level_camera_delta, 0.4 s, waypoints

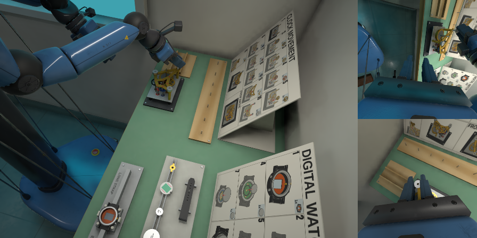R 31 549 654, 59 76 26, 40 0 -92, 18. L -219 532 644, 59 79 -17, 73 -61 -31, 27. Base. Camera 1520, 4 81 59, 100 -5 0

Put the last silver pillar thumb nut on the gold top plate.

R500510500500500500482 L500500500 B500500500
